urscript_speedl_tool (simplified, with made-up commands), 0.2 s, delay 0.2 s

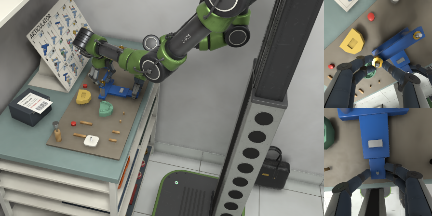R -37 1058 1221, -20 98 4, 21 0 98, 28, tips 0 -23 145, 12 22 146, -12 22 145. L -174 985 1198, -1 100 0, 80 1 60, 15, tips 0 17 144, 12 -18 147, -12 -12 145. Base. Camera 1947, 5 68 73, 100 -8 0

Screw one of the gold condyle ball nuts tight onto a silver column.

right: speedl(in_tool([0.001, 0.002, 0.001, 0.00, 0.00, 0.00]), a=5)
right: rq_move(229)
right: set_thumb([0.000, 0.000, 0.000])
right: set_index([0.000, 0.000, 0.000])
right: set_middle([0.000, 0.000, 0.000])
left: speedl(in_tool([0.000, 0.002, 0.002, 0.01, 0.02, -0.55]), a=5)
left: rq_move(222)
left: set_thumb([0.000, 0.028, 0.005])
left: set_index([0.000, -0.035, 0.005])
left: set_middle([0.000, -0.011, 0.002])
set_base([0.000, 0.000, 0.00])
